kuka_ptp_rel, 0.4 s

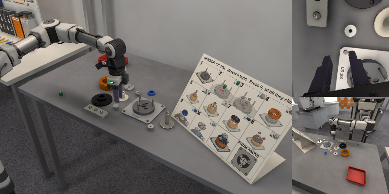R joints -12 96 88 107 -97 -90 -25, 596 -324 85, 0 0 -100, 94 34 0, 28. Torso joints 661. Base. Camera -76 -909 693, 69 46 -57, 55 -83 0

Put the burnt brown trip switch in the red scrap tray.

PTP_REL {A1 8.51, A2 1.86, A3 2.38, A4 -16.30, A5 -1.74, A6 0.38, A7 -36.11}
